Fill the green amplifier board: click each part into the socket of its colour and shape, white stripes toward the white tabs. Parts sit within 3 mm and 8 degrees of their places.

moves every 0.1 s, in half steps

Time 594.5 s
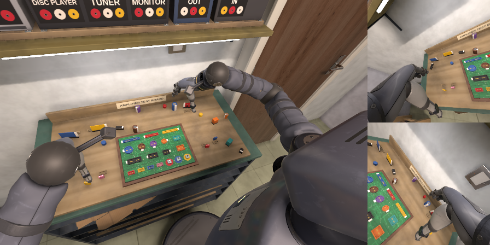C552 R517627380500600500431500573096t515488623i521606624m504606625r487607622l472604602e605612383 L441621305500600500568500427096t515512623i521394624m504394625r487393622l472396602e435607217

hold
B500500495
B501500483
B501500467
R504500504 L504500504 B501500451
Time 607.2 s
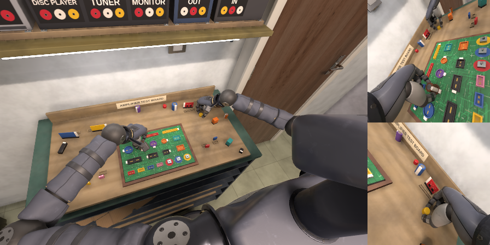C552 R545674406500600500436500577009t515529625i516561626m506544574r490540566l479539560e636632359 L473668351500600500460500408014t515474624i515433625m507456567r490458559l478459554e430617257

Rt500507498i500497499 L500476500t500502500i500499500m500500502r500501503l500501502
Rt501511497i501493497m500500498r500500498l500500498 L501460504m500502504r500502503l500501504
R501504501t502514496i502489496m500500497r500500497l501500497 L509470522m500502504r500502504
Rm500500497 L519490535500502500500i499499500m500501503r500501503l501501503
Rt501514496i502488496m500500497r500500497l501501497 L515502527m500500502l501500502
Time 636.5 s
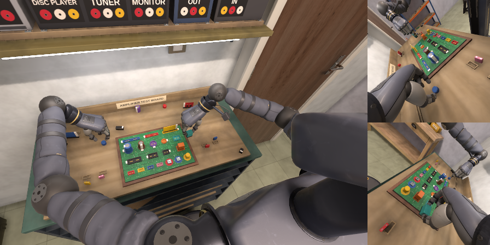C552 R524660365501600500409501458012t515528624i515566625m507545563r490542556l478542551e621625365 L431667354501600500401501483017t515476625i516431625m506456574r490460566l478461560e437618283

R426514503501516501500 L500508500
R453518503501510501500
R479520501 L503500500
R494516500
R500510500
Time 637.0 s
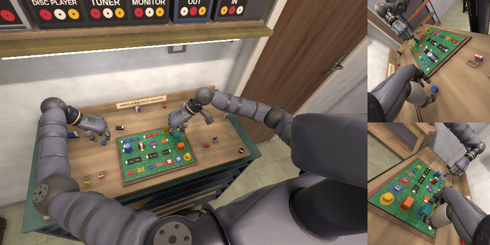C552 R512665365500600500406500466012t515528624i515566625m507545563r490542556l478542551e612627365 L431668354500600500401500483017t515476625i516431625m506456574r490460566l478461560e437619283

hold
hold
hold
R503500500500502500500 L501516501
R504500502 L503530503
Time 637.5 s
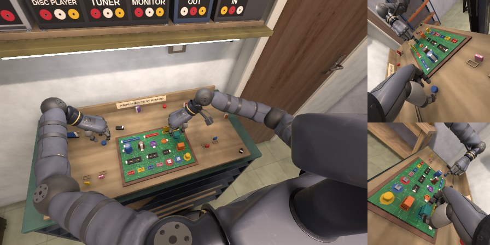C552 R513665365500600500406500466012t515528624i515566625m507545563r490542556l478542551e612627364 L431670354500600500401500483017t515476625i516431625m506456574r490460566l478461560e437619283

R504502502500502500500 L503530503
R504504502499504501500 L501520501
R503510500 L501510499
R501514499500500500500
R500510497 L500500500
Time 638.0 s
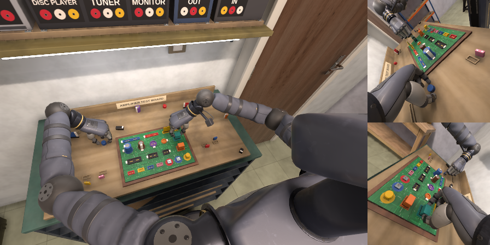C552 R513667366499600500405499468012t515529624i515566625m507545563r490542556l478542551e613628364 L431674354500600500401500483017t515476625i516431625m506456574r490460566l478461560e438621283

hold
hold
hold
hold
Rt501507498i501492498 Lt500494500i500504500
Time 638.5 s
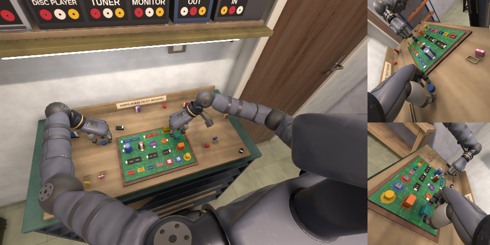C552 R513668365500600500405500468012t515529624i515566625m507545563r490542556l478542551e613628364 L431674355500600500401500483017t515476625i516431625m506456574r490460566l478461560e438621284

Rt501500500i500499500 L500502500
Rt500499500i500501500 Lt500494500i500504500
Rt500498500i500503500 Lt500495500i500504500
Rt500496500i500504500 Lt500495500i500504500
R500496500 Lt500494500i500504500
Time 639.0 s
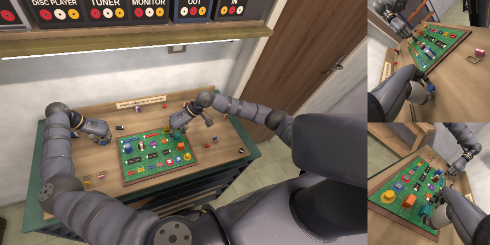C552 R513668365500600500405500468017t515526624i515570626m507545563r490542556l478542551e613628364 L431675355500600500401500483008t515469625i516436626m506456574r490460566l478461560e438621284

R500478500i500501500m500499503r500499502l500499501 Lt500496498i500502499
R496464498m500499507r501497503l500500503 Lt500492497i500506498m500500498r500500498l501500499
R476474492500498500500m500498507r500499506l500499503 Lt501489496i501511497m500500497r500500497l501500497
R457490486500496500500m500500506r500499504l501498506 Lt501489497i502511497m500500497
R464502487m500500505r500500503 L500500500t501489497i502511497m500500497r500500497l501500497
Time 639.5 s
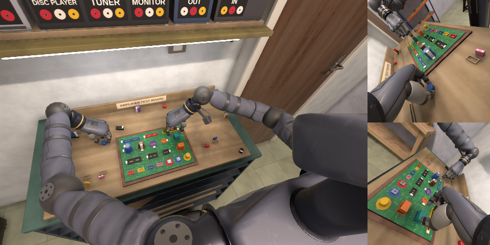C552 R509663364500600500406500467019t515523624i515571626m507543570r490540561l478540555e608626365 L431675355500600500401500483005t515467624i515437625m506456572r490460564l479461557e438621284

R483510494m500500502r500500502l500500503 Lm500500497r500500497
R499524499m500500502r500500502l500500502 Lm500500497r500500497l500500498
R503534500r500500502 Lm500500497r500500497l500500498
R504544502t500499500r500500502
R501552501r500500502 Lm500500497r500499497l500499498
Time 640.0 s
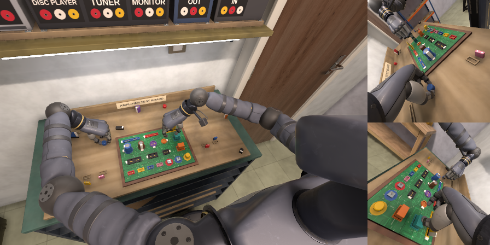C552 R506664363499600501406500466019t514523623i515571626m507543573r490540564l478539559e606627364 L432674354500600501401500483005t515467624i516437625m506456567r491460559l479461554e438621284

R501554501t501499501
R503548503 Lm500500497l500499498
R504524504t502500502 Lr499499498
R504500504e511496503
R501486501 Lm500499499r499499499l500499499
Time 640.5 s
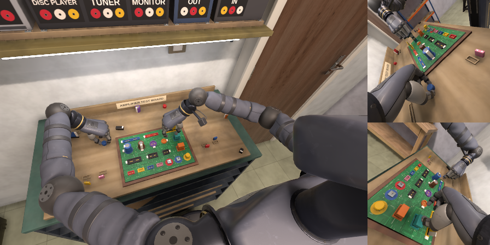C552 R506664363502600501406502466018t515524624i515571626m507543573r490540566l478539559e605626364 L431675354500600500401500483005t515467624i516437625m506456564r490458556l479459552e438621284

R503476500t501498502
R501480499t499500500
R500492500
hold
hold
